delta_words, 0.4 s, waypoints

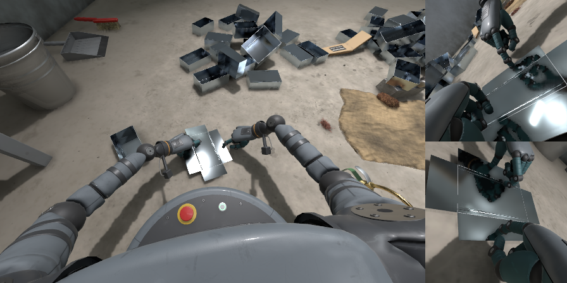R 117 635 335, 0 100 0, -97 0 23, 0, tips 33 78 95, 29 112 119, 5 40 64, -10 37 58, -22 37 54. L -95 633 317, 20 95 23, -81 30 -51, 26, tips 16 -18 107, 16 -75 107, 6 -44 74, -10 -40 66, -22 -39 60. Head -10 60. Camera 643, 0 87 50, 100 0 0

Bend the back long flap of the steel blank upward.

R up 10 tipaway 0t500501500i499497503m500500501r500500500l501500500 L right 0 open 1t500501500i500500500m500500500r500500500l501500500
